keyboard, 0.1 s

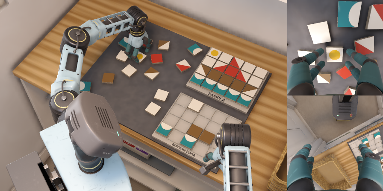R 186 1174 508, 0 100 0, -50 0 87, 112, tips 19 -66 131, 19 66 131, -19 66 131, -19 -66 131. L -76 1468 1195, 0 100 0, 61 0 79, 53, tips 18 35 130, 19 -35 131, -19 -34 131, -19 34 131. Base. Camera 1509, -3 83 55, 100 4 0

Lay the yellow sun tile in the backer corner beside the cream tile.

L> f4 x1
